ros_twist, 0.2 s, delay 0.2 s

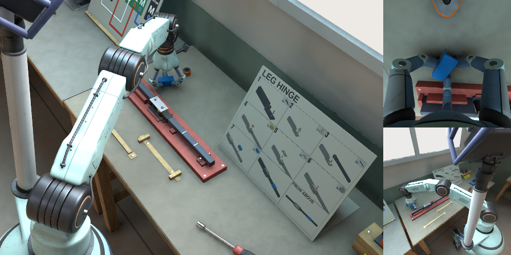R 417 512 851, -1 -1 -100, -21 -98 1, 37, tips 0 -26 133, 22 13 133, -23 13 133. Base. Camera 2 -694 1996, 27 62 -74, 92 -39 1

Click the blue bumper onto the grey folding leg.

twist: {linear: {x: 0.000, y: 0.000, z: 0.000}, angular: {x: 0.00, y: 0.00, z: 0.00}}
gripper: {position: 0.028}
thumb: {thumb_x: 0.000, thumb_y: 0.022, thumb_z: -0.007}
index: {index_x: -0.029, index_y: -0.018, index_z: -0.013}
middle: {middle_x: 0.007, middle_y: -0.003, middle_z: -0.008}
cmd_vel: {linear: {x: 0.000, y: 0.000}, angular: {z: 0.00}}
